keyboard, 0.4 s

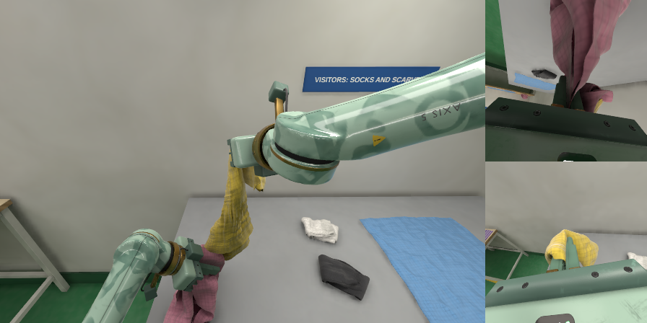R 5 190 378, -32 45 83, 94 3 35, 2. L -77 511 316, 63 72 28, -41 0 91, 3. Base. Head 0 30. Camera 815, 0 50 87, 100 0 0

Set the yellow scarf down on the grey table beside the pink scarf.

R> a2 f43 w24 k3 l1 z3 L> a4 f38 w15 k1 e1 j2 x3
